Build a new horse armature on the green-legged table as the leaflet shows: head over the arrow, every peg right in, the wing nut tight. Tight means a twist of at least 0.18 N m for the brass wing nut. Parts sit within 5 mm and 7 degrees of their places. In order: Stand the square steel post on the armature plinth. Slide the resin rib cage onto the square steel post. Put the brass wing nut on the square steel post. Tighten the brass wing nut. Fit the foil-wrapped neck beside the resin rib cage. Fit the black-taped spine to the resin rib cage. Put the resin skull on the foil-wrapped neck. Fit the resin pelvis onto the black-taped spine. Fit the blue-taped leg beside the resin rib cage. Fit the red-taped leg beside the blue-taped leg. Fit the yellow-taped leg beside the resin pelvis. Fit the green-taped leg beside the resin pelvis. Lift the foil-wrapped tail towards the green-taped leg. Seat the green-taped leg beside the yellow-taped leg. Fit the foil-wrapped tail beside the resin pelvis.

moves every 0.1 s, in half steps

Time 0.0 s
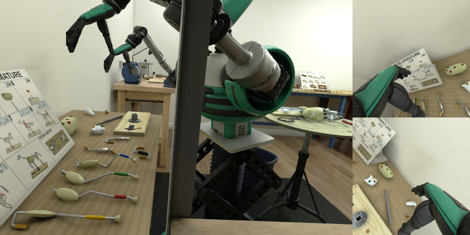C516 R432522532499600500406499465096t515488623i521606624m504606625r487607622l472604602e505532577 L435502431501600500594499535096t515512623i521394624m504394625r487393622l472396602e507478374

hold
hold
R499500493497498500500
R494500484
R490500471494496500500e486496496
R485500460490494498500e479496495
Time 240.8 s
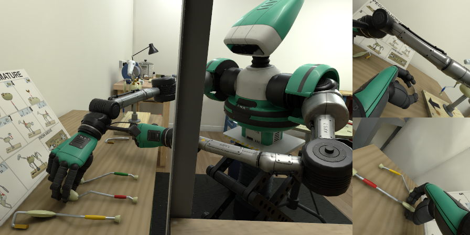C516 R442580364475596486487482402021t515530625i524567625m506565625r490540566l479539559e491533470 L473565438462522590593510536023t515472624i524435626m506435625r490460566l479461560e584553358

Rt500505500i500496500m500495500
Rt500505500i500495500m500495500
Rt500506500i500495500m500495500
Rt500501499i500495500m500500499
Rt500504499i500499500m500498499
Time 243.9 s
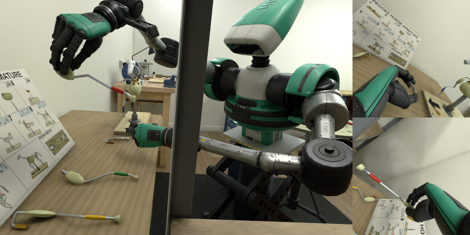C516 R443507370451586490483479404008t515537624i524561625m506560625r490543556l478542551e493498473 L473565438462522590593510536023t515472624i524435626m506435625r490460566l479461560e584553358

R506404522498502515500
R505422536496498517500
R507446558492492521500
R509470573490490522500e451494613
R508488554492492515500
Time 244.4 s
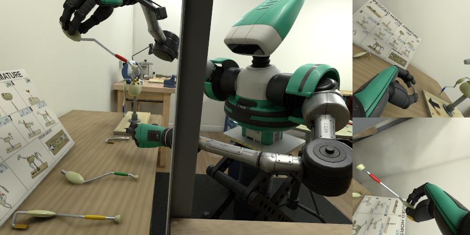C516 R445489380437576484490472404008t515537624i524561625m506560625r490543556l478542551e489492487 L473565438462522590593510536023t515472624i524435626m506435625r490460566l479461560e584553358

R504498523 Le503512503
Le507520507
L503502497e508524509
Le507522510
L500500503e507524510
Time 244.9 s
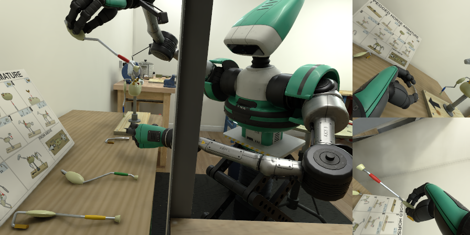C516 R445489383436574482493471405008t515537624i524561625m506560625r490543556l478542551e488492492 L473565438462522590593510536023t515472624i524435626m506435625r490460566l479461560e586557359

R502500517498496504500t500512496i499493498 L497496500500500497500e505522512
R507504553494490514500 L489490491502496496500e500512508
R512504588487484522500 L476478482505490493500
R515506610484480527500 L459466472508482488500
R516508611486476526500 L447454464511478482500
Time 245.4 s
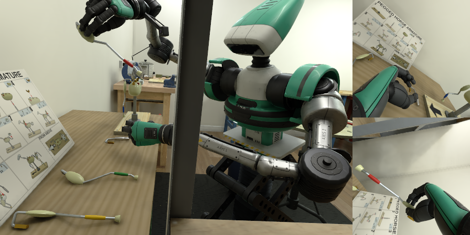C516 R447489397428563471506464407008t515537624i524560625m506560625r490543556l478542551e483497512 L468561434458521588590504542023t515472624i524435626m506435625r490460566l479461560e584559361

R517510606489474523500 L440446457513476478500
R517512603490470519500 L446442460513480475500e456462502
R514512603492468518500 L458444474516486473500e458450498
R513512604493466517500 L472446493517494471500e459446496
R513512604495466515500 L487448509519502470500e466446498
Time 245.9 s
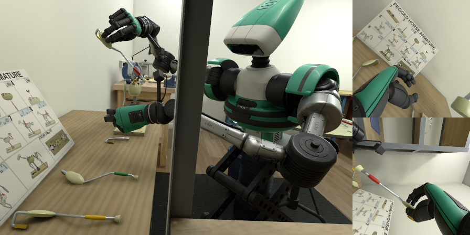C516 R451491420428547450533460415008t515537624i524560625m506560625r490543556l478542551e487510545 L456549427450521584582481554023t515472624i524435626m506435625r490460566l479461560e574550362

R513512601495468515500 L498450518520508469500e470450500
R510508593494470514500 L503448519521514473500e477456502
R508510578495474512500 L509452516521520479500
R504506555497480508500 L513448512521526484500
R502504533498488504500 L518448511522530488500
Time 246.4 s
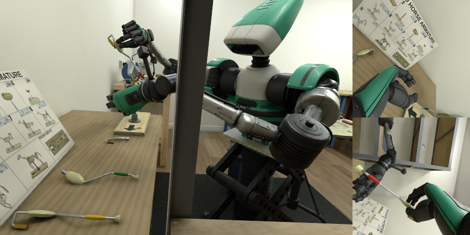C516 R454494443438535430560463429008t515537624i524560625m506560625r490543556l478542551e499518563 L457535431466515593580452536023t515472624i524435626m506435625r490460566l479461560e569541363

R499500514500494503500 L518446511525532491500
L519448510525532491500
L521448511523532493500
L519450512523532493500
L518454511522530494500
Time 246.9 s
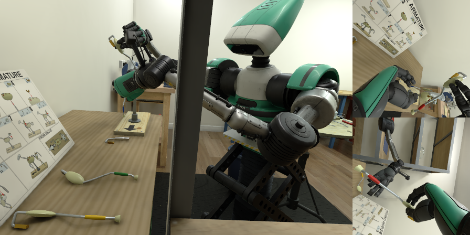C516 R454494445440535428562464431008t515537624i524560625m506560625r490543556l478542551e500519564 L463521434494496600581442503023t515472624i524435626m506435625r490460566l479461560e563542367

L515460511519524494500
L511470506513518496500
L507482505509512498500
L504492502
hold
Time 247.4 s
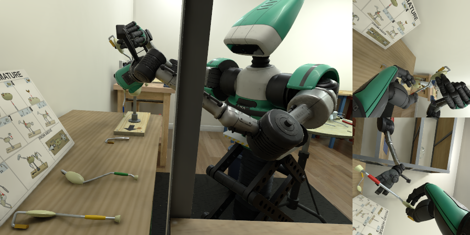C516 R454494445440535428562464431008t515537624i524560625m506560625r490543556l478542551e500519564 L466514436507485599579440485023t515472624i524435626m506435625r490460566l479461560e559541371

hold
hold
Rt501511496i499492497m499492497
hold
L500500508501500501500
L498500518503502506500t500499500i500502500m500501500
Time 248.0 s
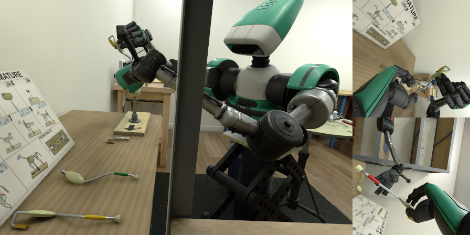C516 R454494445440535428562464431008t514536624i524559625m506559625r490543556l478542551e500519564 L466514437508485599579441485023t515472624i524435626m506435625r490460566l479461560e559541371

L495502531505504509500t500498500
L493502541507504510500t500494499i499504499m500503499r500500498l500500499
L496500544t500497500i500502500m500503500r500499500l501500500
L499498538504502504500t500497499i500502499m500501499
R503498500 L501496526t500502501i500500501m500500501r500500501
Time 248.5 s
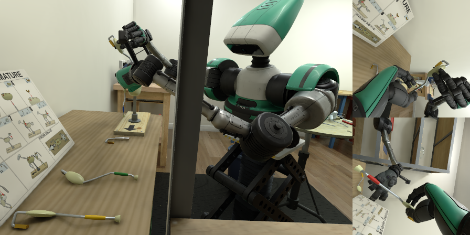C516 R454494445440535428562464431008t514536624i524559625m506559625r490543556l478542551e500519564 L465514446512481598582446480015t515468624i524439625m506437624r490459566l479461560e557544376

L503496516t500499500i500501500m500501500e499496499
L501496507t500494499i499503500m500503500r500500498l500499498
Lt500499500i500499500m500501500r500500499l499500500
L500500500i500499500r499500500
Lr500500501l500500501
hold
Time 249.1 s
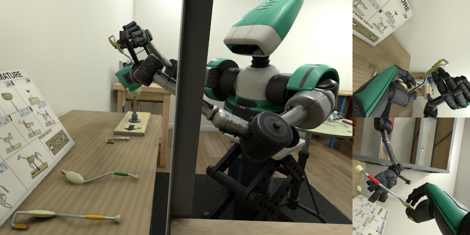C516 R455494445440535428562464431008t514536624i524559625m506559625r490543556l478542551e500519564 L465514447511481598582447480015t515468624i524438625m506438625r490460566l479461560e556544376

Lt500501500
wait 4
L501498499
L501498499499502501500
Lt500498500i500503500m500502500
L501500501t500496500i500505500m500504500
Li500505500m500505500
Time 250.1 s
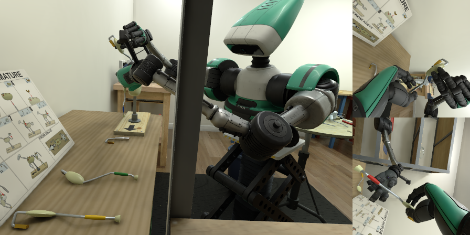C516 R455494445440535428562464431008t514536624i524559625m506559625r490543556l478542551e500519564 L465514447512482598582447480013t515467624i524440625m506439625r490460566l479461560e556544376

Lt500496500i500505500m500505500
Lt500497500i500505500m500505500
Lt500497500i500505500m500505500
Lt500500501m500505500
Lt500497499i499502499m500501499
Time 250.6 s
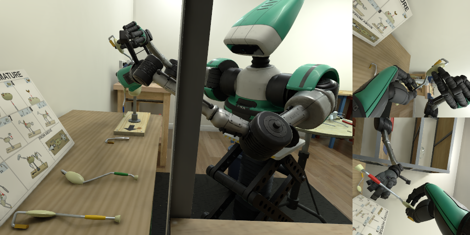C516 R455494445440535428562464431008t514536624i524559625m506559626r490543556l478542551e500519564 L465514447512482598582447480003t515464625i524446626m506446626r490460566l479461560e556544376

Lt501491497i499503498m500502498r500500498l500500498
Lt501486494i499505497m500503497r500500497l501500497
Lt501487495
Lt501488496i498507498m499505498r500500497l501499497
Rt502512496 Li498507498r500500497
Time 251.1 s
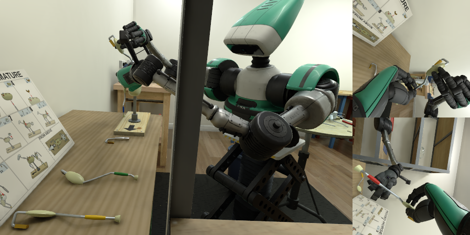C516 R455494445440535428562464431008t514536624i524559625m506559626r490543556l478542551e500519564 L465514447512482598582447480000t515461623i524446625m507446625r490460563l479461557e556544376

Ll500500498
Lt501493497r500500497l500500498
Lt501494498m500503499l500500498
Lt501495498i499503498m500502499
Lt500501500i500498500m501496500r500500502l500500502
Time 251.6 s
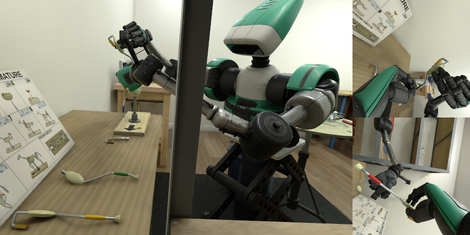C516 R455494445440535428562464431008t514536624i524559625m506559626r490543556l478542551e500519564 L465514447512482598582447480000t515457622i523449625m506449624r490460559l479460553e556544376

Lt500508502i501491501m501491501r500502503l500501504
Lt500511502i501490501m501489501r500500506l500501503
Lt500510502
Li500496500m500496501l500500502
Lr500500502
hold
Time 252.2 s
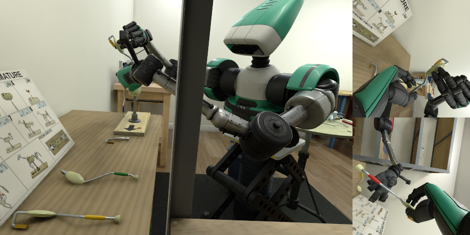C516 R455494445440535428562464431008t515536624i524559625m506559625r490543556l478542551e500519564 L465514447512482598582447480016t515468624i524438625m507438625r490460566l478461558e556544376

Ll501500502
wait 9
L501498501501500499500
L503498503503500497500
L503498503504502496500
L503498503
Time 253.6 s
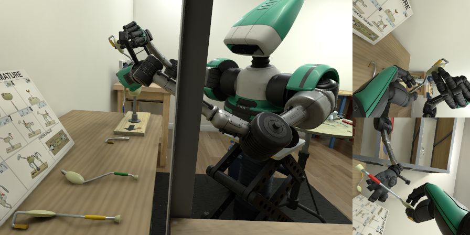C516 R455494445440535428562464431008t515536624i524559625m506559625r490543556l478542551e500519564 L465514448513479597581446478016t515468625i524438625m507438626r491460566l479461560e556544376

L501498504504500499500
hold
L500498500500500500500
hold
hold
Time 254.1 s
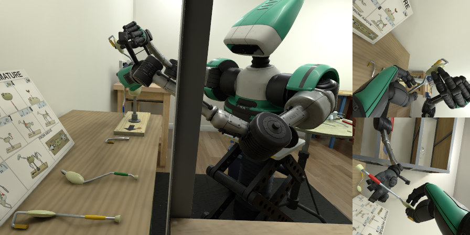C516 R455494445440535428562464431008t515536624i524559625m506559625r490543556l478542551e500519564 L465513448513479597581446478016t515468625i524438625m507438626r491460566l479461560e556544376

Lt500494500i500505500m500506500
hold
Li500505500m500506500
Lt500495500i500506500m500506500
Lt500495500i500505500m500506500
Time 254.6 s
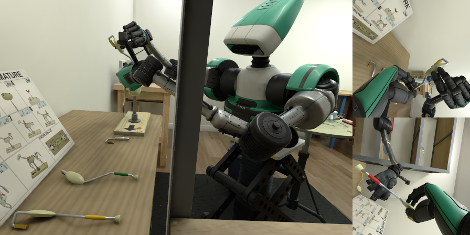C516 R455494445440535428562464431008t515536624i524559625m506559625r490543556l478542551e500519564 L465513448513479597581446478004t515463625i524444626m507445626r491460566l479461560e556544376

Lt500500499i500506500m500501500
Lt500494498i499502499m499503498l500500499
Lt501489496i498504498m499505497r500500498l500500498
Lt501484494i498505497m499506496r500500497l500500497
Lt501485495
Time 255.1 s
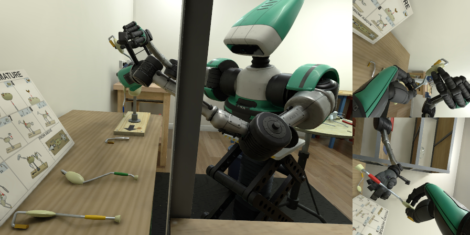C516 R455494445440535428562464431008t515536624i524559625m506559625r490543556l478542551e500519564 L465513448513479597581446478001t515462624i524446626m506446626r491460564l479461558e556544376

Li499506497m500507496r500500497l501500497
Lr500500497
Ll501499498
Lm499507497r500500497l500500498
hold
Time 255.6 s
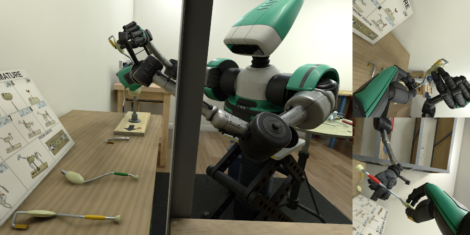C516 R455494445440535428562464431008t515536624i524559625m506559625r490543556l478542551e500519564 L465513448513479597581446478001t515461624i524446625m507446625r491461560l479460554e556544376

Rt502509497i498495498m500494497 Lr499500497l500500498
Rt501503499i499498499m500498499
Rt500499500i500501500m500501500
Rt500499500i501502500m500502500 Li498507498r500499499l500499499
Rt500499500i501502500m500502500
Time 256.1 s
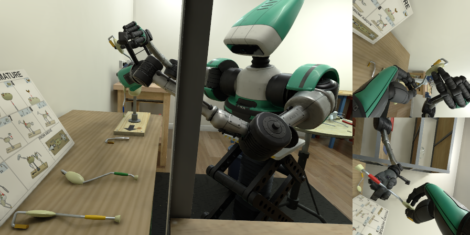C516 R455494445440535428562464431011t515534624i524560625m506560626r490543556l478542551e500519564 L465513448513479597581446478001t515461624i524446625m507446625r490461558l479460552e556544376

Rt500498500i500502500m500503500
Rt500495500i500505500m500505500r500499501l500499501 Lt502486495r500499499l500499499
Ri500504501m500504500r500500503
Ri500502501r500499505l501498505
Rr500497505l501499504 Lr500498499
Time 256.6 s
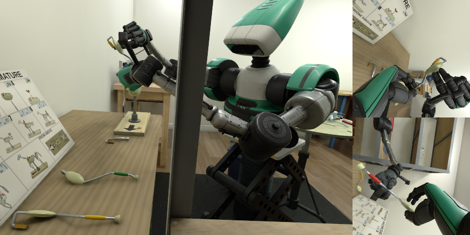C516 R455494445440535428562464431021t515529624i524565626m506565625r490543559l478540553e500519564 L465513448513479597581446478001t515461624i524445626m507446625r490459557l478459551e556544376

Rr500498506l501498506
Rr500500503
Rr500501503l500499504
Rr500500502
R504498502
R508494506
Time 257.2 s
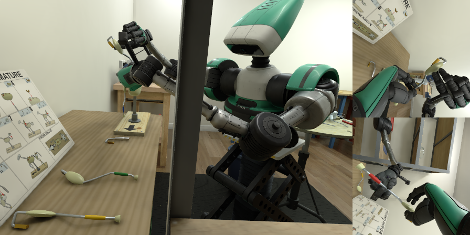C516 R455494445440535428562464431021t515529624i524565626m506565625r490541565l478539559e500519564 L465513448513479597581446478001t515461624i524445626m507446625r490458556l478459551e556544376

R515490514r500499501l501500500 L501500501
R520486528 L503502503499498501500
R526482544 L504506510497496505500
R522482564503500503500 L506514519494492511500
R511482579505502503500 L508524530489488518500
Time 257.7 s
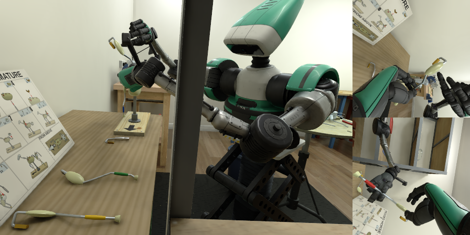C516 R460491454439534428562464430021t515529624i524565626m506565625r490540566l479539559e507520569 L466515450511481598583448481001t515461624i524445626m507446625r490458556l478459551e557546376

R498486593507502505500 L511532539486484523500
R487488600510502505500 L513538545483482526500
R481492605511502506500 L514542549481480527500
R479492605512502508500e533514519 L514542552481478530500
R478490608512502508500e525516513 L514542552481478530500
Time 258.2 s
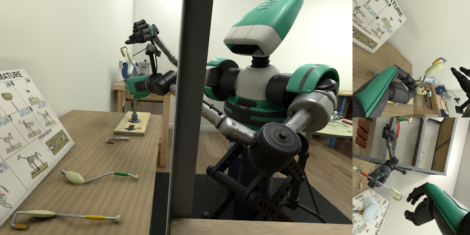C516 R457488479436536432563473427021t515529624i524565626m506565625r490540566l479539559e518522577 L468525461497497600595468502001t515461624i524445626m507446625r490458556l478459551e562550372

R478490608511502506500 L516542550481480530500
R479490605511502506500 L517542552481480530500
R480490604511502506500 L517542552483480529500
R480492598511502506500 L511538552484482525500
R481492587510502505500 L506536548486484520500
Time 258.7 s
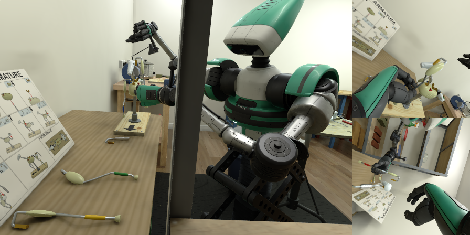C516 R452486505433538436563484424021t515529624i524565626m506565625r490540566l479539559e523524579 L472536474480509598598493521001t515461624i524446626m507446625r490458556l478459551e564559377

R485494564508502503500 L500532545492488515500t501487495r499499500
R491496541505502503500 L496528544495492510500
R496498520 L492526542
L491524541
L491524541
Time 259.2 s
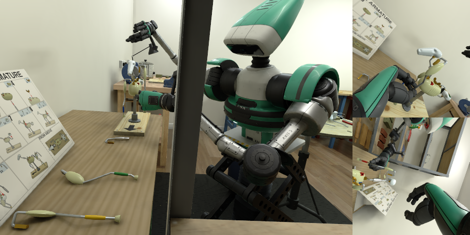C516 R450485515431538438562488423021t515529624i524565626m506565625r490540566l479539559e523524579 L471544486474512596596502526001t515462624i524446626m507446625r490457556l478459551e563570390

R500500500 L489522542
L489522542e489508536
L489522542e487502530
L491524541e486496526
L491522541e484494525
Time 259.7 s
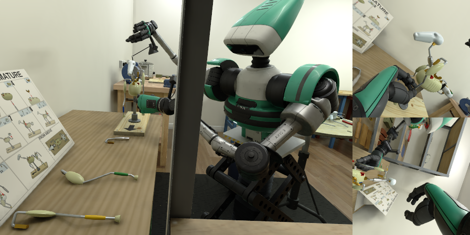C516 R450485515431539439562488423021t515529624i524565626m506565625r490540566l479539559e523524579 L468550496474512596596502526001t515462624i524446626m507446625r490457556l478459551e560571398

L491520538e485492522
L492518534e485492519
L494512527e489492515
L496508517e492494509
L500504508e496496504
